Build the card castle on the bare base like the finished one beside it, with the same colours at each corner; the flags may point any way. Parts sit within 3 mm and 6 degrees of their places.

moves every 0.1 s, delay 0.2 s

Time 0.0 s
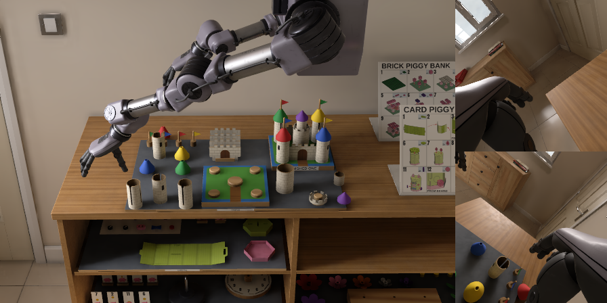C532 R454751759500600500400500502096t515488623i526605624m505606625r484606622l460602603e558683764 L398773664500600500600500498096t515512623i526395624m505394625r484394622l460398603e473678617

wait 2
Rr501490501l500498501
Rr504458494l505476507
Rr505437467l511447495
Rr504449447l512439467
Rr501477457l507461453
Rr500496479l502489465
Rr500499493l499502485
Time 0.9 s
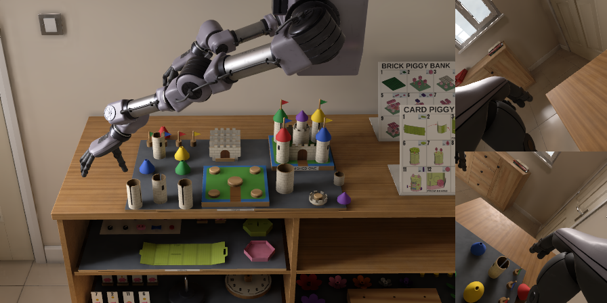C532 R454751759500600500400500502096t515488623i526605624m505606625r489540581l473540587e558683764 L398773664500600500600500498096t515512623i526395624m505394625r484394622l460398603e473678617

Rr500500495l500501494
B501502498
Rr500501498 B504506493
B509512485
B514518477
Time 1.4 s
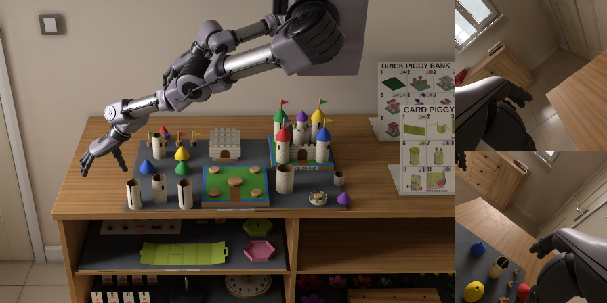C532 R455751759500600500400500502096t515488623i526605624m505606625r489540567l473537560e558683763 L398773664500600500600500498096t515512623i526395624m505394625r484394622l460398603e473678617

B519523470
B523528464
B527533458
B532539451
B535542447
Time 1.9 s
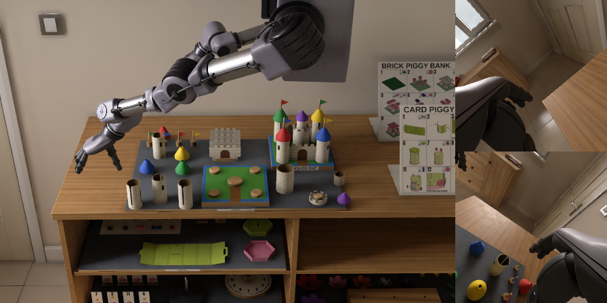C532 R458751757500600500401500513096t515488623i526605624m505606625r489540566l473537560e562683748 L391773669500600500599500487096t515512623i526395624m505394625r484394622l460398603e459678613

B538545442
B540547438
B543551433
B546553430
B546554430
